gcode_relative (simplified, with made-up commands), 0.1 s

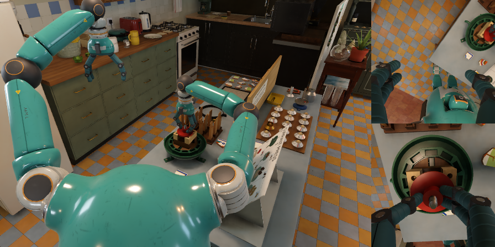R 562 -136 158, -1 -1 -100, -52 -86 1, 26, tips 0 -24 144, 12 18 146, -12 19 146. L 486 168 454, 0 0 -100, 0 -100 0, 106, tips 0 62 146, 12 -61 147, -12 -61 147. Base. Camera -339 -113 803, 82 -2 -57, -2 -100 1

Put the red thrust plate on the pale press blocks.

T1 G91 G1 X0.1 Y0.0 Z1.3 A0.0 B0.0 C0.0 S32.3
T1 M100 (thumb) 0.0 -1.8 -0.1
T1 M100 (index) 0.0 1.9 0.0
T1 M100 (middle) 0.0 1.9 0.0
T2 G91 G1 X0.0 Y0.0 Z0.0 A0.0 B0.0 C0.0 S90.8
T2 M100 (thumb) 0.0 -1.6 0.0
T2 M100 (index) 0.0 2.6 -0.1
T2 M100 (middle) 0.0 2.6 -0.1
